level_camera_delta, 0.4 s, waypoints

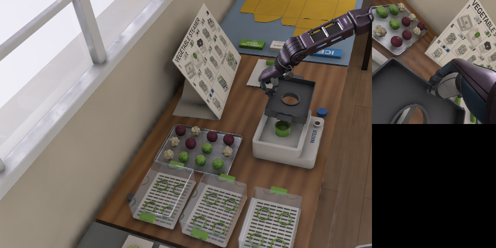R 181 923 1123, 12 99 -2, -91 11 41, 0, tips 12 34 104, 19 44 105, 6 45 105, -8 35 47, -18 36 43. Base. Camera 1057, -9 67 73, 99 13 0

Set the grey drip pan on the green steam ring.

R465504430501499501500t505533480i497484491m498486491r500500500l500500500
